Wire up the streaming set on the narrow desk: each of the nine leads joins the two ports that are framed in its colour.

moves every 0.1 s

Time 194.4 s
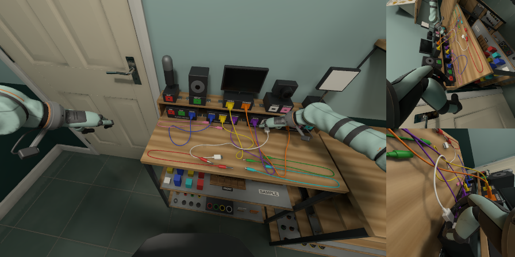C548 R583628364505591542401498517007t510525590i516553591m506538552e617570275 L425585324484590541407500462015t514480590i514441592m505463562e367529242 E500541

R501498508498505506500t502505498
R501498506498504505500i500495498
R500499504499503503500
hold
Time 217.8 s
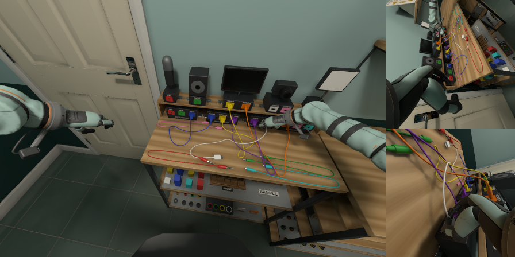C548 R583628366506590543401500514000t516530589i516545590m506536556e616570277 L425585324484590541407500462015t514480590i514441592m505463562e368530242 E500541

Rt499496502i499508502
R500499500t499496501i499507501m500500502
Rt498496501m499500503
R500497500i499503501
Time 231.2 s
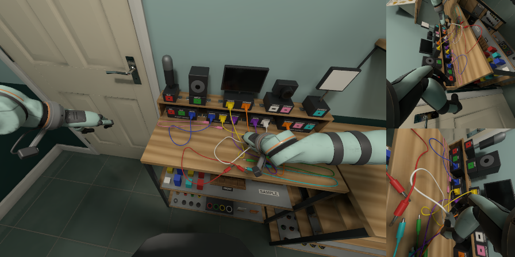C548 R553613327537590521451500587008t514525590i515553592m505538552e619548276 L425585324484590541407500462015t514480590i514441592m505463562e368529241 E500541

R538480501499474500500
R537484510499474500500
R535488519499475501500
R528493524500477501500
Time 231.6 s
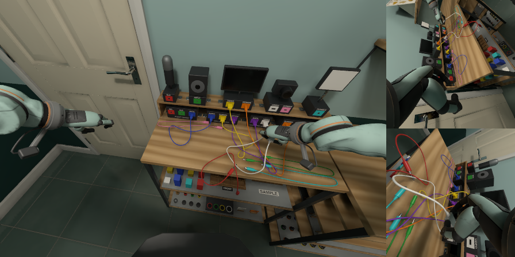C548 R570606332525591534418501558008t515525590i515553592m505538552e628536258 L425585324484590541407500462015t514480590i514441592m505463562e367529242 E500541

R522496527501479500500
R521498528501479500500
R520498530500478500500
R517498531501480500500
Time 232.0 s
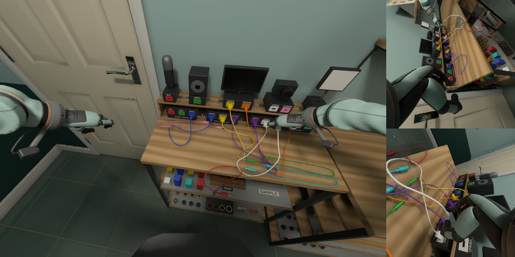C548 R580605345513591540404501529008t515525590i515553592m505538552e626537261 L425585324484590541407500462015t514480590i514441592m505463562e368529242 E500541

R513500530501485501500
R510501528501491501500
R505502526
R502502521
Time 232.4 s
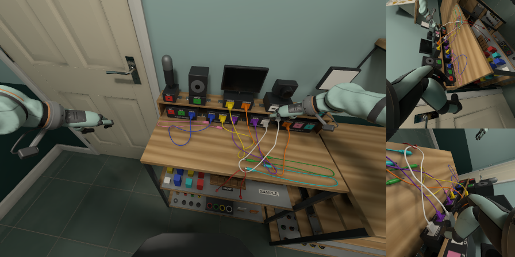C548 R584606358505591542401499514008t515525590i515553592m505538552e623545271 L425585324484590541407500462015t514480590i514441592m505463562e367529241 E500541

R501500514
R501498508t502516491
R500498503t501512494i503488493
Rt500508497i502491496
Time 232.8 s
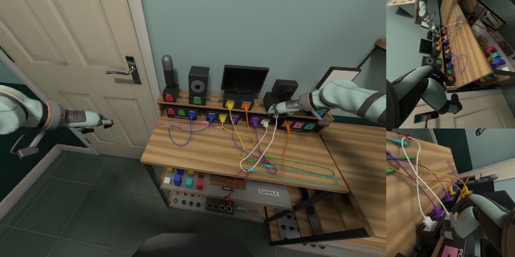C548 R584606362505590542401499514008t515525590i515553592m505538552e621547274 L425585324484590541407500462015t514480590i514441592m505463562e368529241 E500541

hold
hold
hold
hold
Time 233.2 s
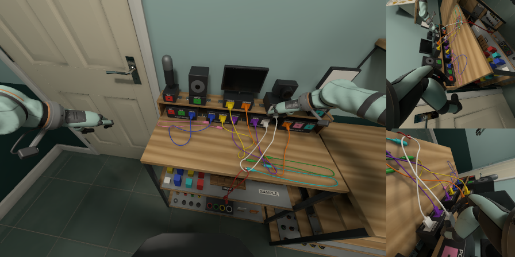C548 R584607362506590542401499515008t514525591i515553592m505538552e621547274 L425585324484590541407500462015t514480590i514441592m505463562e367529241 E500541

hold
hold
hold
hold
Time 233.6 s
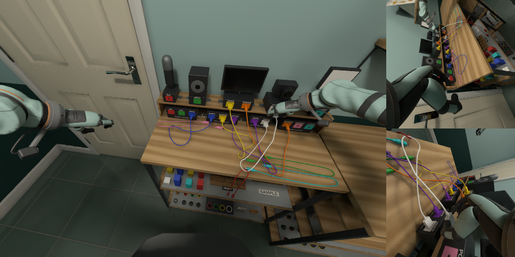C548 R584607362506590542401499515008t514525591i515553592m505538552e621547274 L425585324484590541407500462015t514480590i514441592m505463562e367529241 E500541

hold
hold
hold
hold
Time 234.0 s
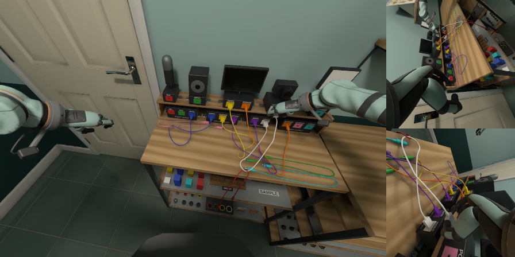C548 R584607362506590542401499515008t514525591i515553592m505538552e621547274 L425585324484590541407500462015t514480590i514441592m505463562e367529241 E500541

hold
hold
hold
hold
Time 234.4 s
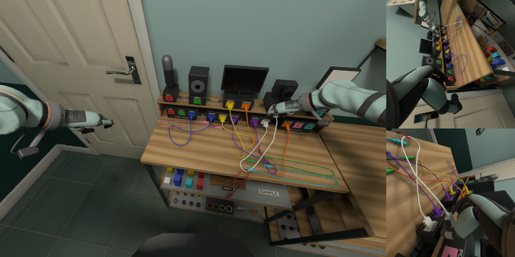C548 R584607362506590542401499515008t514525591i515553592m505538552e621547274 L425585324484590541407500462015t514480590i514441592m505463562e367529241 E500541

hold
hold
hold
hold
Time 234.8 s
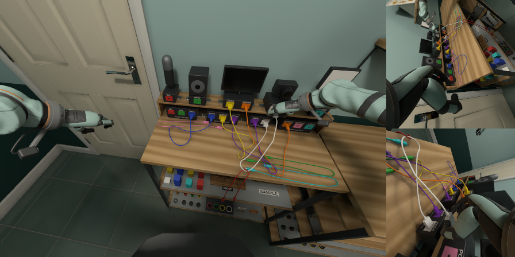C548 R584607362506590542401499515008t514525591i515553592m505538552e621547274 L425585324484590541407500462015t514480590i514441592m505463562e367529241 E500541

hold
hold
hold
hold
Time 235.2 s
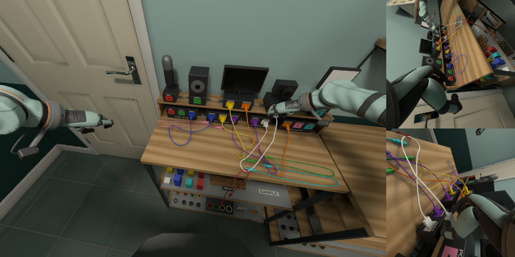C548 R584607362506590542401499515008t514525591i515553592m505538552e621547274 L425585324484590541407500462015t514480590i514441592m505463562e367529241 E500541

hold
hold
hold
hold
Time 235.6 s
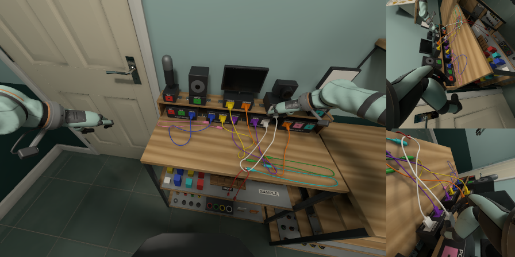C548 R584607362506590542401499515008t514525591i515553592m505538552e621547274 L425585324484590541407500462015t514480590i514441592m505463562e367529241 E500541

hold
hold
Rt502508497i501491495
hold
